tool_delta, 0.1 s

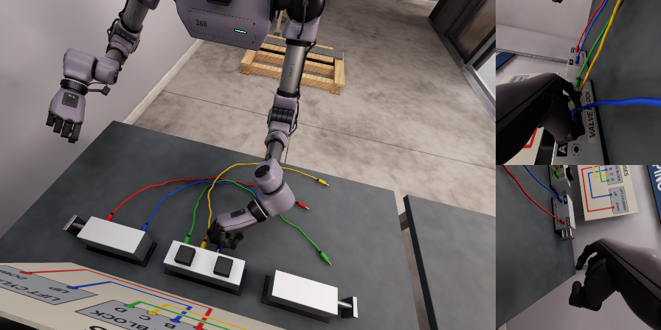R -507 538 479, -50 79 -36, 43 -13 -89, 11, tips 15 28 109, 23 65 110, 5 44 74, -11 40 66, -27 37 59. L -20 646 192, -26 70 -67, 96 26 -11, 0, tips 14 -36 107, 22 -57 109, 5 -45 63, -12 -43 56, -28 -40 51. Base. Camera 700, 7 79 60, 100 -9 0

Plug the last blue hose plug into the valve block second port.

R500501500500500500501t500500500i500501499m500500500r500500499l500500500 L498501501500500500499t506482491i499520485m500500501r500500500l500501500 B500500500
